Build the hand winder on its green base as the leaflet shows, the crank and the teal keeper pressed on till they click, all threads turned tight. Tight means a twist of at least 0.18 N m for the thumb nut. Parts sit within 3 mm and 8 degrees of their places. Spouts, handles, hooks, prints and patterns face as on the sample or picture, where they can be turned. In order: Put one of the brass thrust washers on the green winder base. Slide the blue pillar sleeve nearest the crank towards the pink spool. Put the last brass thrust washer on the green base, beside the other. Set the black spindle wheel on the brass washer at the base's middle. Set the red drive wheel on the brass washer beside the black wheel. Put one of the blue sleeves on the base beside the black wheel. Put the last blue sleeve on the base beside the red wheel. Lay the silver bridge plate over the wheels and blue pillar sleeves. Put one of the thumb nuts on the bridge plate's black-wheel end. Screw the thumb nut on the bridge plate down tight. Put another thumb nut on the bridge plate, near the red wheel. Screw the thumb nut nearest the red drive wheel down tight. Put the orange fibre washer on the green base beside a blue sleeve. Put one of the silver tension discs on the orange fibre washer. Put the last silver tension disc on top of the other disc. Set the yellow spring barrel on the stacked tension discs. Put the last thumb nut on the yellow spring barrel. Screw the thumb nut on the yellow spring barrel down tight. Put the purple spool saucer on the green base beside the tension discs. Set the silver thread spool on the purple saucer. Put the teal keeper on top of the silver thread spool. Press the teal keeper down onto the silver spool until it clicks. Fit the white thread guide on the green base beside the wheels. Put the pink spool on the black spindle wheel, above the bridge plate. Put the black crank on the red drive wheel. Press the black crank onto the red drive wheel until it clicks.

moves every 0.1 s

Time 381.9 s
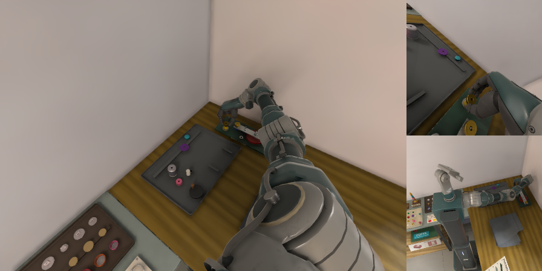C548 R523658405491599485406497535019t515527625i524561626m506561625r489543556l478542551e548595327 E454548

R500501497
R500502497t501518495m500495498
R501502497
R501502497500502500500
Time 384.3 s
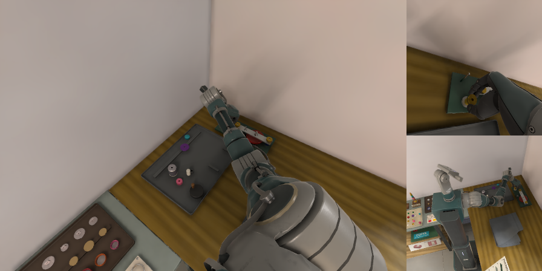C548 R524659406499600500592501539019t512527625i524560626m506562625r489543556l478542551e531617315 E454548

R499500497500523499500
hold
hold
hold
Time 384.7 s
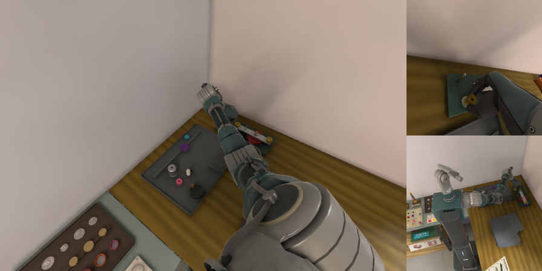C548 R524658405500600501596500528019t514527625i524560626m506562625r489543556l478542551e526615318 E454548

R499500497499501500500t502509498i499495499m500497499
R498499497499502500500t499500500i500499500m500499500
R498499497500501500500t499499500i500501500m500501500
R498499497500495500500t499498500m500501500
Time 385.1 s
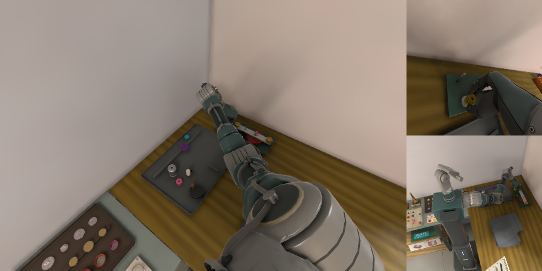C548 R524658405500600500596500527022t513526625i524563626m506564626r489543556l478542551e525614318 E454548

R498499498500477500500t500497499i499501499m500502499
R499499498500459500500t500497500i499501499m500502499e541513481
R500499498501450500500t501494500i499508499m500508499r500498504l501498502
R500498498501447500500t501496500i499509499m500509500l500499503
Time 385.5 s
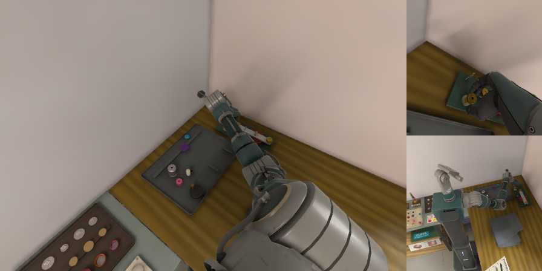C548 R523659404500600500566500575032t513522625i524568626m506569625r490542557l478541552e539619311 E454548

R499499498501447500500t502498499m500506500r500498507l501498506
R500498499501448500500t501501499i500502500m500501500r500500504l500500504
R501499499501448500500i501499500m500498500r500500504l500500502
R501498499501448500500i501498500l500500502
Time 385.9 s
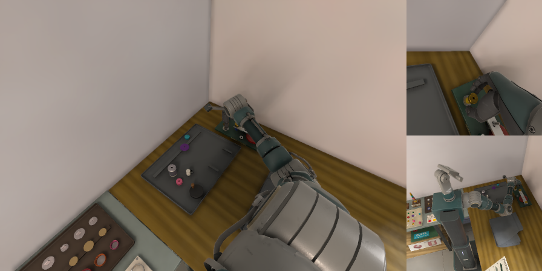C548 R523659404501600500495500600036t515522624i524573625m506572625r490541563l478540556e558616305 E454548

R501498499501451500500r500500502
R501497500501455500500r500499503l501499503
R501498500500457500500t500501500m500499500
R501498500500457500500t501506499i499497499m500497499r500499500l501500500
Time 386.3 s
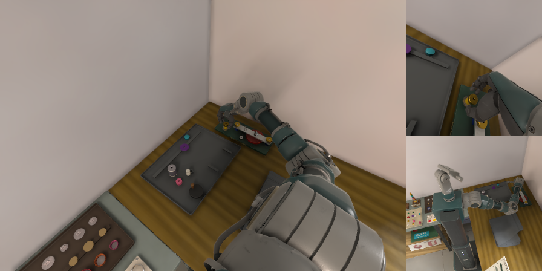C548 R523659404501600500435501576034t515522624i524572625m506571625r490540566l479539559e567606309 E454548

R502498499500456501500t500501500i500499500m501500500r500500501l500500501
R501499499500456500500t500499500m500501500
R500498499501457500500t500499501i500500501m500500501r500500501l500500501
R500498498501470500500t500502500m499499500r500500499
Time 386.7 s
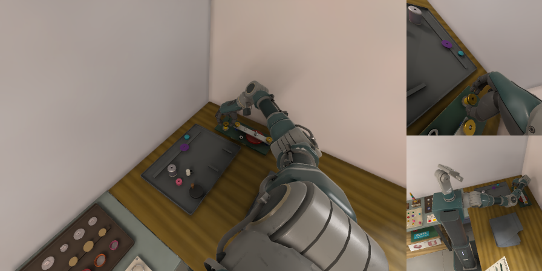C548 R523659404500600500403500525033t515523624i524571625m506571625r490540567l478539560e558600320 E454548

R500498497500485501500t501507499i499498500m500496499r500500498l501500498
R501499496500495500500t500501500i500499500m500499500r500500499l501500500
Rt500499500
Rr500500501l500500501
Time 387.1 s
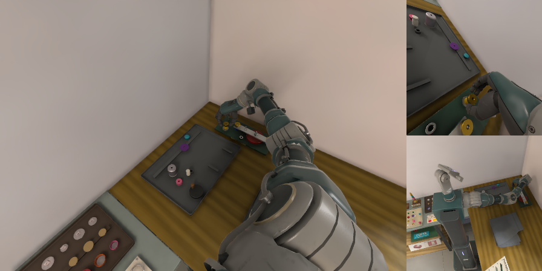C548 R524659404500600500402500518030t515525624i524570626m506569625r490540566l479539560e554598323 E454548

hold
Rt500501500i500497500m500498500
R500499498500498500500t500504500i500494500m500495500
R500499498500496500500m500495500
R500498498500498500500t500504500i500494500m500495500
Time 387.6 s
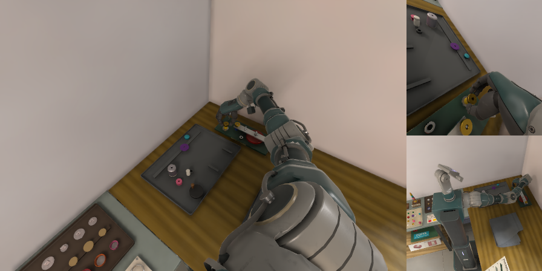C548 R524659404500600500401500515023t515527624i524565626m506565625r490540566l478539560e553597324 E454548

R500498497500501500500t500499500i500494500m500495500
R500499497500503500500i500494500m500497500
R500499497500505500500t500505499i500498499m500498499
R501500498500518499500t501511498i499497498m500497498r500500498l500500498
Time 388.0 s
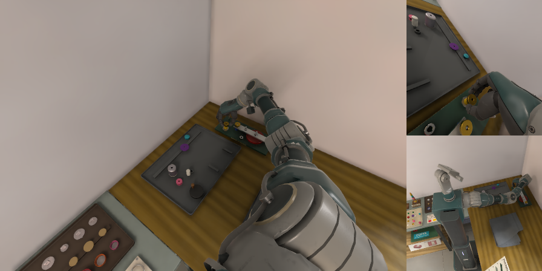C548 R523659404500600500402500517022t515525624i524561626m506563626r490540566l478539560e554598323 E454548

R501499498500533500500t502516496i499496498m500495497r500500497l501500497
R500499497500542501500i499495498
R499499498500544501500i499493498m499492497r500500497l501501497e517521470
R499499499500545501500t502512497i498492498r500500497e503527474
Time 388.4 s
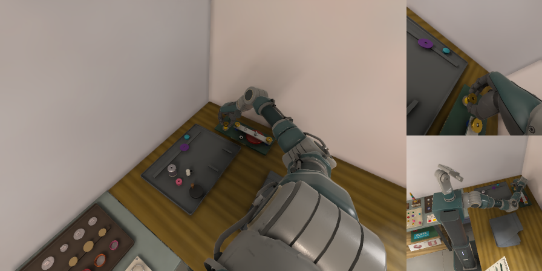C548 R524659404500600499425500567019t515529624i524563626m506564625r490540563l479539557e565604311 E454548

R500499499500547500500t502511497l501500498
R500499498500547500500r500500497l500500498e489522485
R500499498500549500500
R500499499500552500500r500501497l500500498
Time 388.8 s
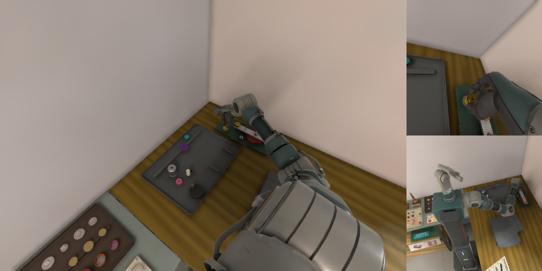C548 R524659404499600500484500599019t515529624i524563626m506564625r490540560l479540554e561614304 E454548

R499499499500553500500
R499499498500554500500r500501498l500501498
R500499498499554500500
R500499498499554500500
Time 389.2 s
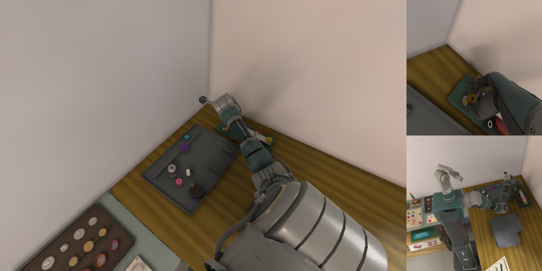C548 R524659405499600501556500583019t516529624i524563626m506563625r490541557l478541552e543621307 E454548

R499499498499554500500r500501499l500501499
R499499498498551500500t500510498i499493498m500495498
R499498497498535499500t500504499i500498499m500498499
R499498497499516499500t500500499i500501500m500501500r500499501l500499501
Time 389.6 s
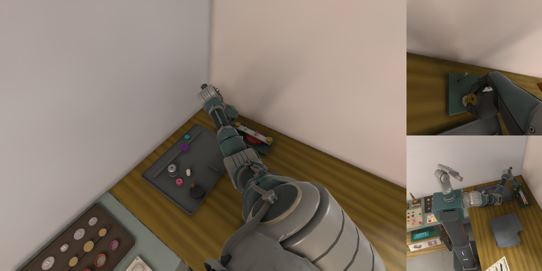C548 R524659405500600500596500530020t515528624i524562626m506563625r490542556l478542551e524616316 E454548

Rt500499500i500502500m500501500
R499499497500496500500t500498500i499502500m500502500
R499499498500479500500t500498500i499502500m500502500
R500499499500460500500t500495500i499505500m500506500r500500501e537515481
